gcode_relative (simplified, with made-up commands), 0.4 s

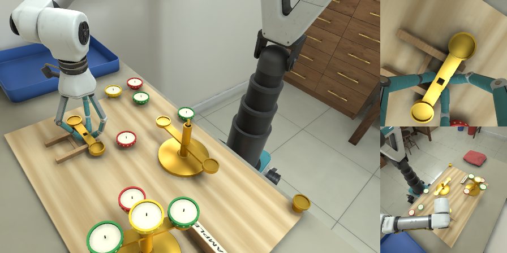R 585 -259 27, 0 0 -100, -98 19 0, 21, tips 0 -21 199, 11 9 198, -12 10 198. Base. Camera 876 246 572, -63 -39 -67, -61 79 11

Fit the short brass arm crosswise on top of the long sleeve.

G91 G1 X-4.4 Y7.3 Z33.1 A0.1 B-0.4 C8.1 S5.9
M100 (index) 1.4 -0.4 0.1
